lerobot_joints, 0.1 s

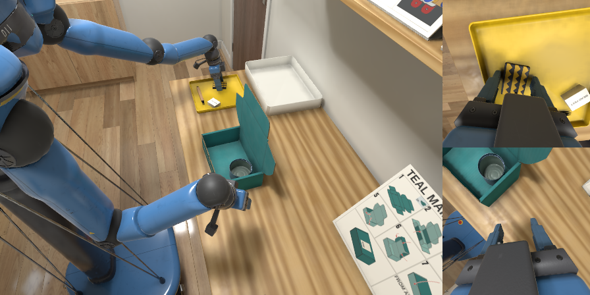R joints 14 2 125 23 -108 -61, 477 -231 145, 37 30 -88, 81 -57 15, 60. L joints 31 49 32 9 -74 -53, 639 509 20, 18 -7 -98, -34 -94 0, 65. Torso joints 677. Base. Camera 323 -628 867, 18 64 -75, 96 -28 -2
{"right_j1.pos": 14.5, "right_j2.pos": 1.9, "right_j3.pos": 125.2, "right_j4.pos": 23.4, "right_j5.pos": -107.9, "right_j6.pos": -60.5, "right_grip.pos": 64, "left_j1.pos": 30.7, "left_j2.pos": 48.7, "left_j3.pos": 31.7, "left_j4.pos": 8.9, "left_j5.pos": -73.5, "left_j6.pos": -52.7, "left_grip.pos": 69, "t1.pos": 677.1, "forward.pos": 0.0, "left.pos": 0.0, "turn_left.pos": 0.0}

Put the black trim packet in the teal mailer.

{"right_j1.pos": 14.5, "right_j2.pos": 1.9, "right_j3.pos": 125.2, "right_j4.pos": 23.4, "right_j5.pos": -107.9, "right_j6.pos": -60.5, "right_grip.pos": 64, "left_j1.pos": 30.7, "left_j2.pos": 48.7, "left_j3.pos": 31.6, "left_j4.pos": 8.9, "left_j5.pos": -73.5, "left_j6.pos": -52.7, "left_grip.pos": 66, "t1.pos": 677.1, "forward.pos": -0.1, "left.pos": 0.0, "turn_left.pos": 0.0}
